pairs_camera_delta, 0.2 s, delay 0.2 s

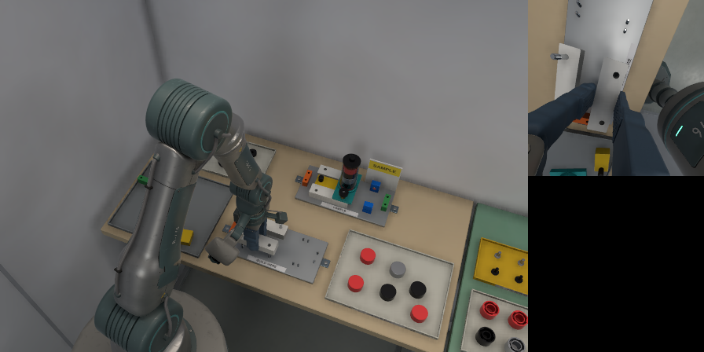R -27 179 1362, 1 64 77, -39 71 -59, 32. Base. Camera 1261, -2 -61 -79

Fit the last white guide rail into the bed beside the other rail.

position x=+0 y=+7 z=+8 grip=-32 | base forward=+0 left=+0 turn_left=+0.0
